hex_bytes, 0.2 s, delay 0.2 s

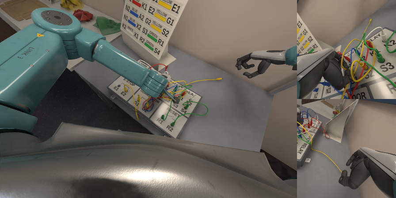R 437 366 320, -16 99 -7, -37 0 93, 9, tips 18 30 106, 18 65 108, 6 43 74. L 75 449 276, 1 100 3, -40 3 -92, 0, tips 17 -36 106, 19 -54 108, 7 -45 63. Base. Camera 1354, 0 90 44, 100 0 0

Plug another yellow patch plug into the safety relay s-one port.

800800800800800800E6E8008008008008008008008008007FF7FF806800800800FFF800800800800800800800800800800800800
